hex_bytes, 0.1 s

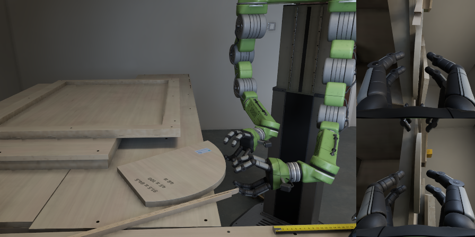R 185 463 1023, -74 9 -67, -7 -100 -6, 45, tips 18 -30 147, 18 31 146, -18 31 146, -18 -30 146. L 175 462 830, -99 10 3, -10 -100 0, 45, tips 18 30 146, 18 -31 147, -18 -31 147, -18 30 147. Camera 1341, 0 31 95, 100 2 0

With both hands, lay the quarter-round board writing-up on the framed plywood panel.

80B7FB7FF800800800A46800800800800800800800800800800800800800800800800800800A41800800800800800800800800800800800800
